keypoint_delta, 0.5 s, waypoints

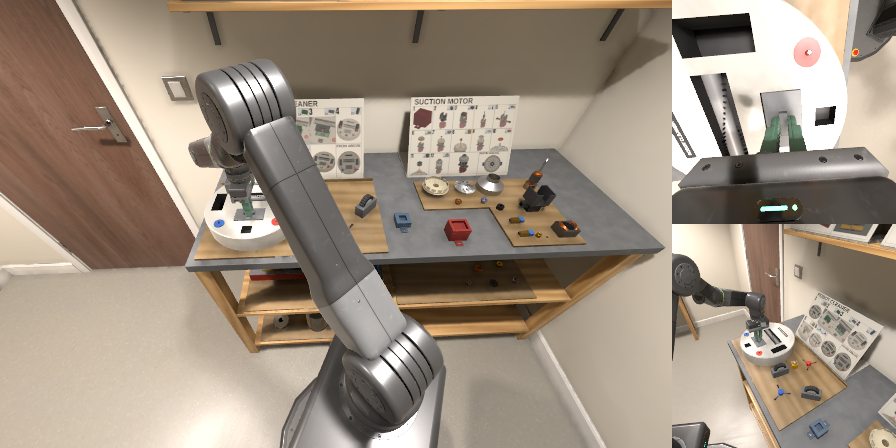R -272 591 610, -1 100 -7, 5 -7 -100, 11. Base. Camera 683, 0 73 68, 100 0 0

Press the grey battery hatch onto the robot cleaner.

R498506493503499505502503527 B500500500
